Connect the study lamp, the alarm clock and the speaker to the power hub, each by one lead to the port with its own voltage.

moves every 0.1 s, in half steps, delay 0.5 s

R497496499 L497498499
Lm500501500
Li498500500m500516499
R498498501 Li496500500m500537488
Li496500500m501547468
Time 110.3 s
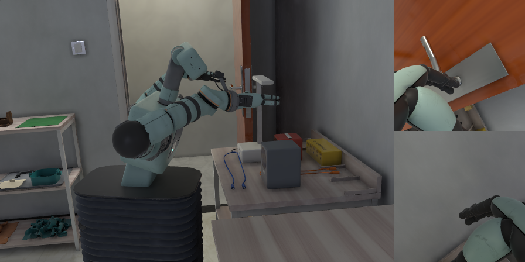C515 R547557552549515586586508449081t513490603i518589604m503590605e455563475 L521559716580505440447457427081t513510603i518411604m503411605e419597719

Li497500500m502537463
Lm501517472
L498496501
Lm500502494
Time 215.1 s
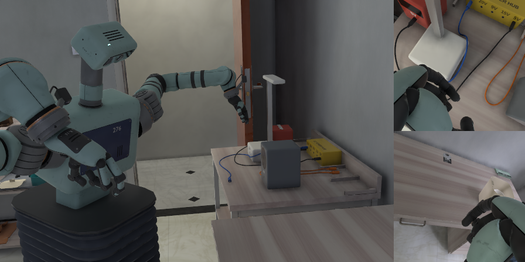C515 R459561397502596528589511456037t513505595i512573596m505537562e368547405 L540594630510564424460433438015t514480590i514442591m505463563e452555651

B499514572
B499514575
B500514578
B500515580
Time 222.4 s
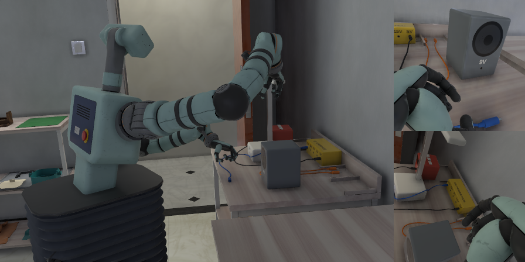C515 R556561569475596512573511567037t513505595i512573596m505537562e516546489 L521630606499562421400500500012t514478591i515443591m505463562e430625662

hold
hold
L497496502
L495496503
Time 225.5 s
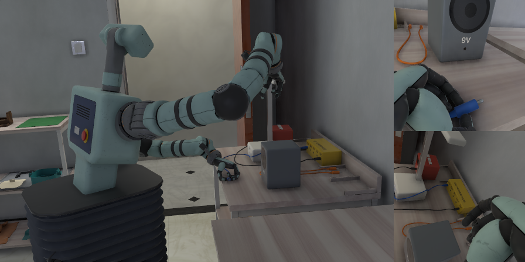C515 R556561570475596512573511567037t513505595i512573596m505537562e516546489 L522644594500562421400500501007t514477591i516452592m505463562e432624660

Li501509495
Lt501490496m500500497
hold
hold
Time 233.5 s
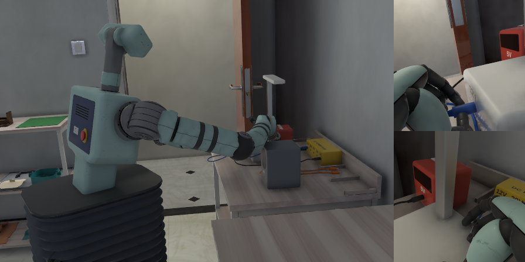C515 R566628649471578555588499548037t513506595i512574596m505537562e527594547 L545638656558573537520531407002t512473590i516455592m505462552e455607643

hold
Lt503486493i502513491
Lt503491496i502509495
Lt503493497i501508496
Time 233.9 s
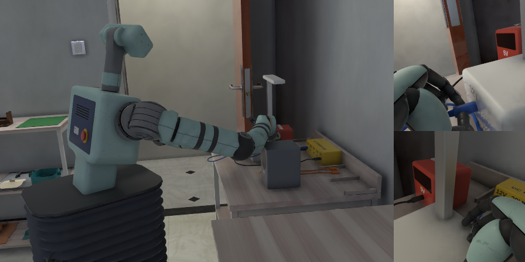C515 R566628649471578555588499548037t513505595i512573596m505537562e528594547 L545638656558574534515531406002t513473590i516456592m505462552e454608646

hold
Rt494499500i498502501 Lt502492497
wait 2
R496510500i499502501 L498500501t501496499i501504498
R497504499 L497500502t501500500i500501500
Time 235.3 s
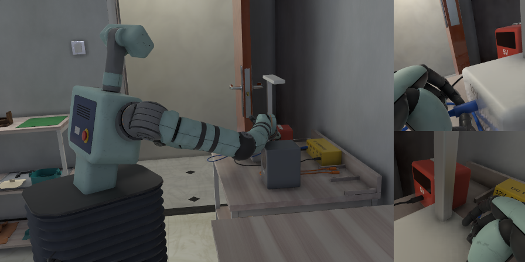C515 R567627649471579554588500547039t509504595i512575597m505537562e528594546 L545638657558575533515531406005t514475591i516454593m505462552e454609647

Lm500500502
L495498499m500500503
Lm500500503
Lm500500503
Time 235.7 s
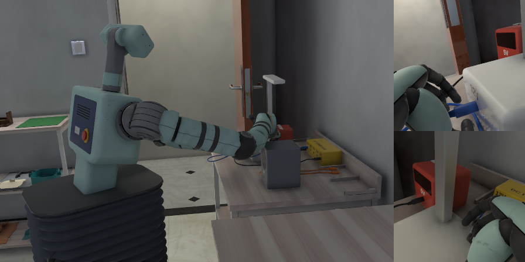C515 R566626649471579554588500548038t512505595i513574596m505537562e528593546 L545638657558574534515531406017t513483591i514443592m505464557e454609647

Lm500499503
Lm500499503
R496484500 L494492501
R496458500 L487480501
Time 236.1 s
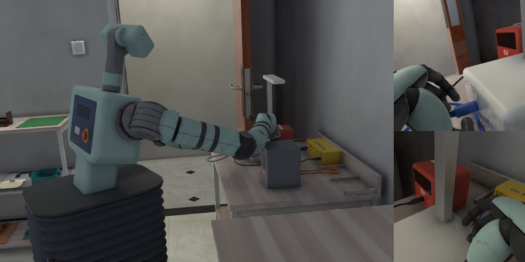C515 R566626649471579554588500548037t513505595i513574596m505537562e528593546 L545638656558575534515531406016t514481591i514441592m505464560e453609647

R495438487497498499500 L478466499m500500499
R491430461495496499500 L468452498
R488430440492494498500 L463444496498506501500t500499499i500502499
R487434427489492497500 L459442497497516502500t500495498i501505498m500500498
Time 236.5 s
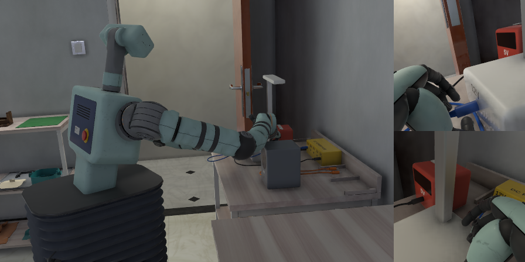C515 R566626649471579554588500548037t513505595i513574596m505537562e528593546 L544638656558575534515531406015t514480591i514441592m505463563e453609647

R486438422486490496500 L456442496494526506500t500498499i500502499m500500499
R486440422486490496500 L456442496492532507500t500495499i501504499m500500498e469506553
R486440422487490498500 L463442492492532507500t500501501i500499501m500500501e477496548
R487440419487490498500 L471444482493532509500t500501501e487492533
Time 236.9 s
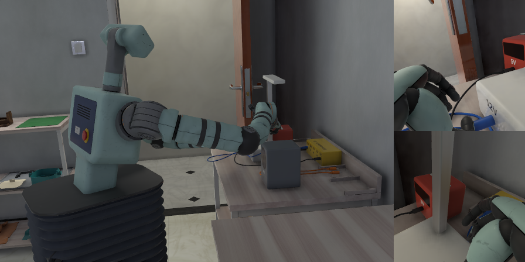C515 R565613644471580552587500549037t513505595i513574596m505537562e531588542 L539630656558575532514530406016t514480591i514441592m505463563e450612649

R486440418487492498500 L488454468494534510500e501486521
R486440418486492496500 L511470456493534509500e515478514
R487438419486490496500 L527486451493534509500e522470510
R488440421486490496500 L535498449494534510500e526466508
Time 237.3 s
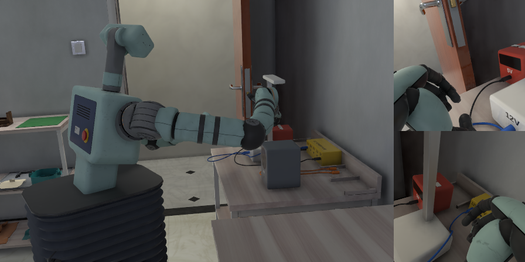C515 R563600626470586542584502554037t513505595i513574596m505537562e533579527 L531618654560578517493526404010t514476589i515445591m505463561e443616659

R486440422488490495500 L538508450496534509500e525466506
R485440420489492497500 L536514451496534509500e522468506
R485438420488492495500 L534518452496534509500e522468501
R485438420486490496500 L535522454497534511500e521472499
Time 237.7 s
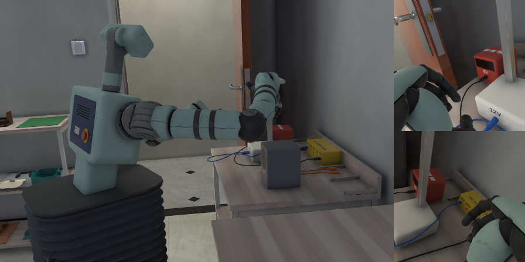C515 R561588608471590533581505559037t513505595i513574596m505537562e531569513 L530610646556583498467520408012t514478590i515443592m505463563e443613663

R486442425489490497500 L534528455497534511500e522474494
R489450434491492496500 L531530454497534511500
R489458446491496496500 L528530453499534510500
R492468458495498499500 L524536453499534510500
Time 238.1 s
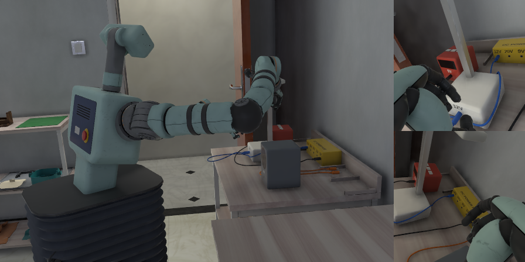C515 R558576590473593523577507563037t513505595i513574596m505537562e526558501 L539613634547587483444514419012t514478590i515443592m505463563e448607664

R495480475497498499500 L522536454501534509500
R497490490 L522536454501534509500
L518534457501528509500
L513528467500518504500
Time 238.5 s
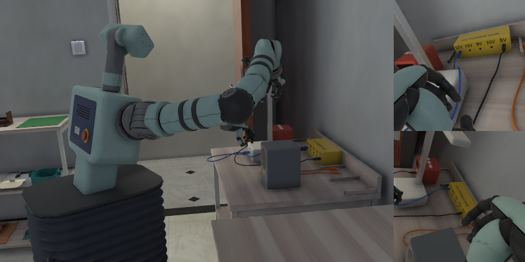C515 R556565575475596515574509567037t513505595i513574596m505537562e520550492 L546620623533590472424507436012t514478590i515443592m505463563e452601663

L506516478501510502500
R496496500 L501504490
hold
hold
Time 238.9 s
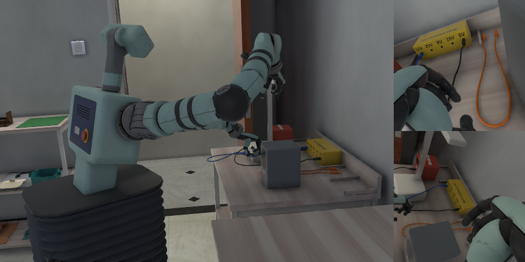C515 R556561570475596513573510567037t513505595i513574596m505537562e517547489 L551629613518592466410501457012t514478590i515443592m505463563e457598657

hold
L498516492
L500532484
L500538481
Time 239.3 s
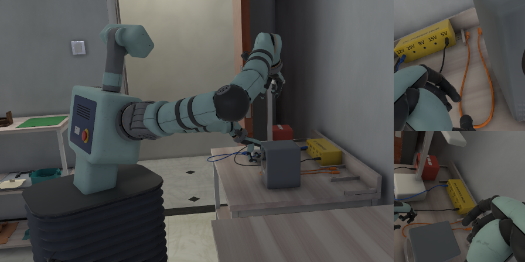C515 R556561570475596513573510567037t513505595i513574596m505537562e517547489 L553632609514593465407500463012t514478590i515443592m505463563e459597652

L500536484
L499530491
L498522497
L496514500
L496508500
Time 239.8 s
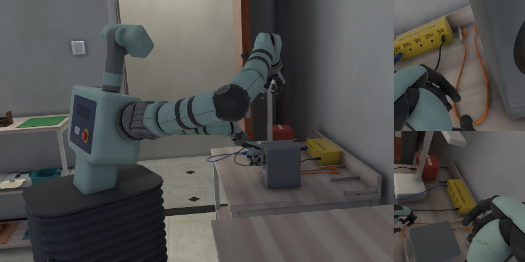C515 R556562570475596513573510567037t513505595i513574596m505537562e517547489 L553636607514593465407500463012t514478590i515443592m505463563e459598650

hold
hold
hold
Lt500498500i500502500
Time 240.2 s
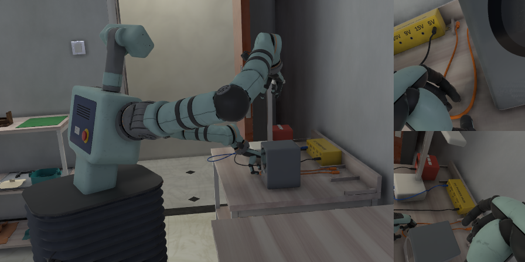C515 R556562570475596513573510567037t513505595i513574596m505537562e517547489 L554644604514593465407500463012t514478590i515443592m505463563e459600646

Lt500495500i500505500
hold
Li500504501
Li501504501
Li501504501
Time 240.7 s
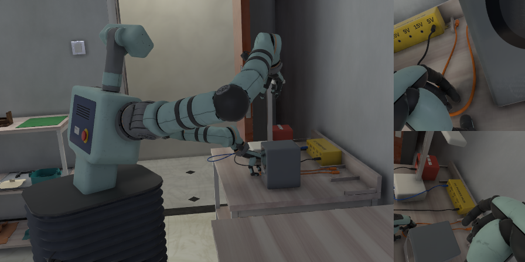C515 R555561570475596513573510567037t513505595i513574596m505537562e517547489 L553645604514593465407500463012t514478590i515444591m505463563e459600646

Lt500498500i501505500
Li500505500
Lt500497500i500505500
Lt500497501i500504500
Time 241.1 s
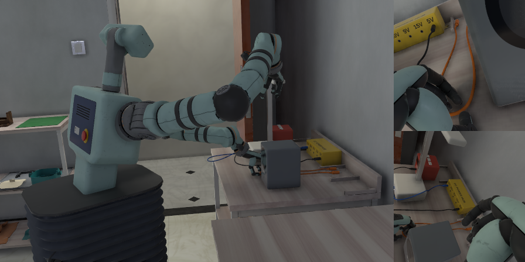C515 R556561570475596513573510567037t513505595i513574596m505537562e517547489 L553645604514593465407500463006t515474590i515448591m505463563e459600646

Lt499496501i500504500
Li500504499
Lt500496500i501504499
Lt500496500i501504498
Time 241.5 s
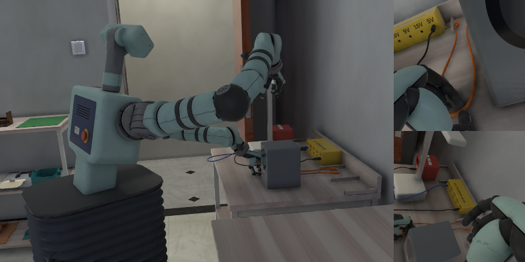C515 R556561570475596513573510567037t513505595i513574596m505537562e517547489 L553645604514593465407500463001t515472590i516454591m505463563e459601646

Lt499500500i500501499
Lt500497498i501504497m500500499
Lt500494497i501506496m500500497
Lt500493497i501507496
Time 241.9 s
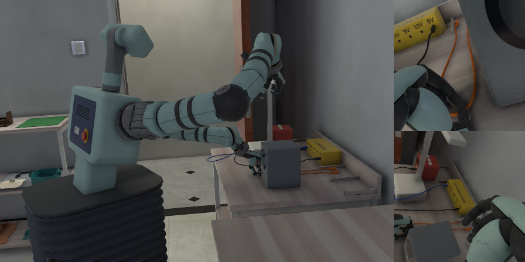C515 R555561570475596513573510567037t513505595i513574596m505537562e517547489 L553644604514593465407500463000t515469591i516457592m505463563e459600646

Lm500500497
Lm500500497
hold
Lm500500497
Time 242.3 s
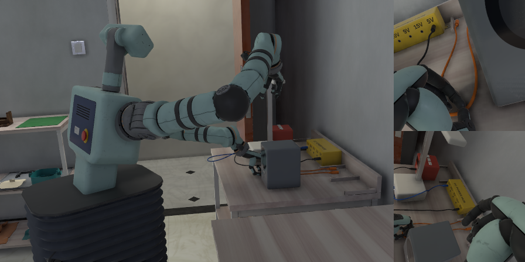C515 R556561570475596513573510567037t513505595i513574596m505537562e517547489 L553645604514593465407500463000t515469590i516457592m505463562e459600646

hold
Lm500500498
L491492501m500500498
L481486500m500500498e496500516
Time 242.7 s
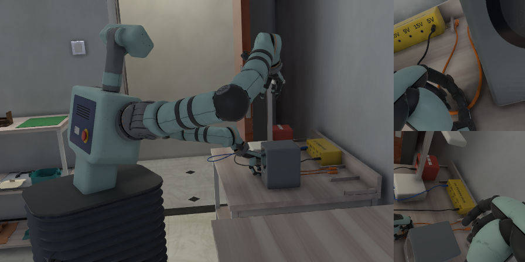C515 R555561570475596513573510567037t513505595i513574596m505537562e517547489 L553645605514593465407500463000t516469590i518458592m505463558e459601646

L458484499t499494497i499505496m500500498
L435484497i499505497m500499498
L425488495i499506496
L424496497
L424498497t500493497
L424498497e465526530
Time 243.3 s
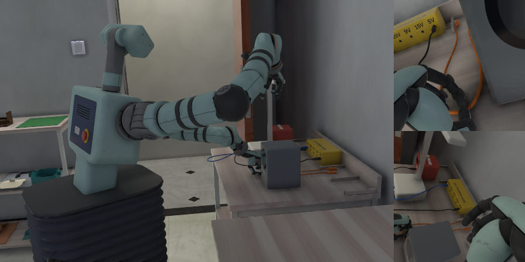C515 R556562570475596513573510567037t513505595i513574596m505537562e517547489 L552644604514593466407500463000t516469591i518458592m505463555e458601648

L424498497
L424498497
L425498498
L426498497
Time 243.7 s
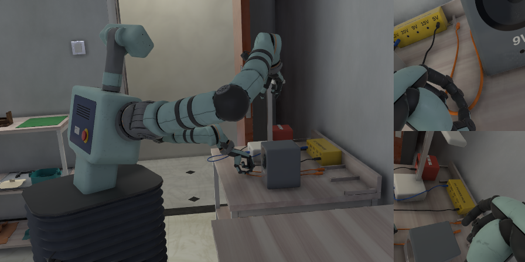C515 R555561570475596513573510567037t513505595i513574596m505537562e517547489 L537642604515593466407501463000t516469591i518458592m505462553e450609657

L425498495e464522517
L424498497i499508495e463520515
L424498497e460520512
L425498495
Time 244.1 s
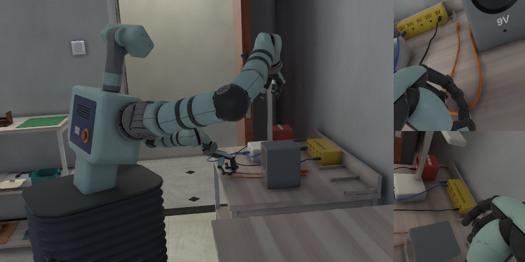C515 R556561570475596513573510567037t513505595i513574596m505537562e517547489 L521642603515593465407501463000t516469591i518457592m505462553e441615663

L425498495
L424498497
L424498497
L429500498e460514507
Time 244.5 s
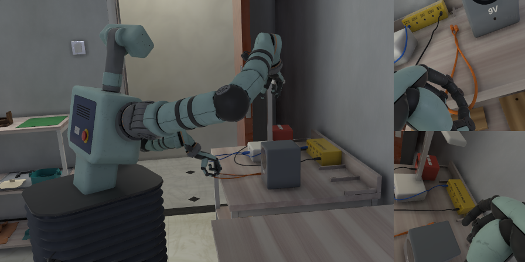C515 R556561570475596513573510567037t513505595i513574596m505537562e517547489 L504642602515593465407501463000t516468591i518457593m505462553e432621666

L448508498
L469514499
L486510499t499494497i498506496
Lt499496498i498505497
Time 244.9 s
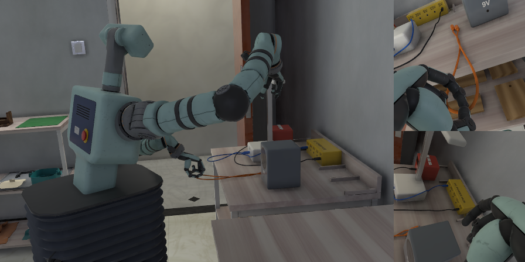C515 R556561570475596513573510567037t513505595i513574596m505537562e517547489 L488642601514593465407501463000t517468591i519457593m505462553e422626668

Lt499497498i499504497m500501501
Lm500501502
Lm500501503
hold
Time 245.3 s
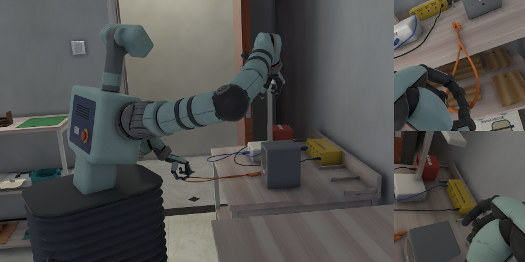C515 R555561570475596513573510567037t513505595i513574596m505537562e517547489 L477644601514593465407500463000t517468591i519457593m505462553e414629669

L497496499500508500500
L497496499500524500500
L497498499500534500500
L498498501500536500500i500505496
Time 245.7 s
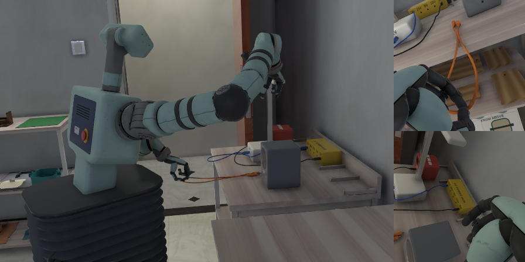C515 R556562570475596513573510567037t513505595i513574596m505537562e517547489 L477644601514593465407500463000t515468591i517457593m505462553e414629669

L498498501500536500500t500495498m500500499e514454547
L496496500498536501500i500506496
L496496500498536501500t500494497m500499498
L497496499499536498500i500507495
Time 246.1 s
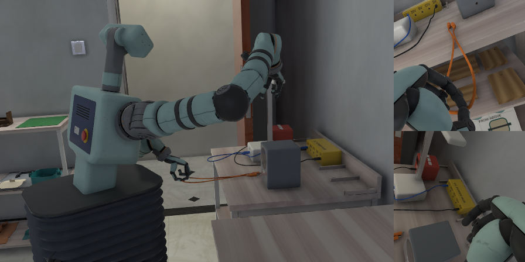C515 R556561570475596513573510567037t513505595i513574596m505537562e517547489 L476644601511593465404500471000t516469591i517457593m505463556e415627672

L497496499499536498500t500493497m500499498
L497498499498536501500
L497498499498536501500
L497496499500536500500
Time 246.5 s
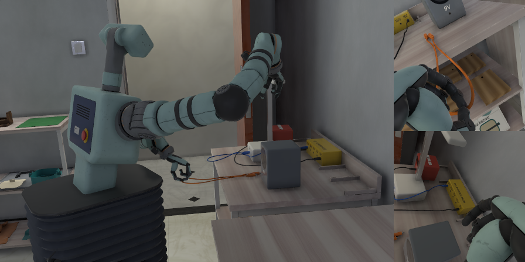C515 R556561570475596513573510567037t513505595i513574596m505537562e517547489 L476645601502593463400500494000t516468591i517457592m505463555e418618681

L497496499500536500500
L496496500498536501500
L498496501500526500500
L498498501500512500500
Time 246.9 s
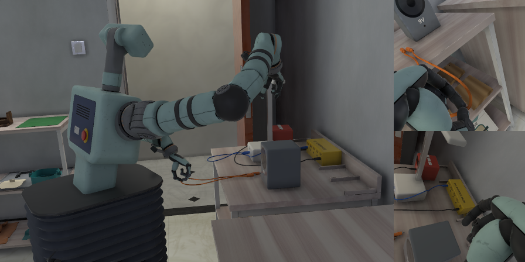C515 R556562570475596513573510567037t513505595i513574596m505537562e517547489 L475644600491593464403500525000t515468591i516457592m505462553e421609687

Lt500495498i501506496
Lt500497498i501504497m500501501
L497496499m500501502
L497500499500508500500
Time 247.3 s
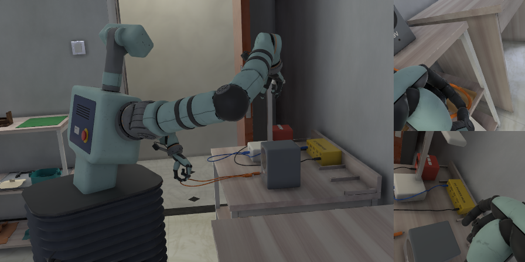C515 R556562570475596513573510567037t513505595i513574596m505537562e517547489 L475644600481593468414500550000t515468591i516457592m505462553e426601690

L496508500500524500500m500500502
L495514499500534500500
L496514498500536500500e531476493
L496512498500536500500i501505497
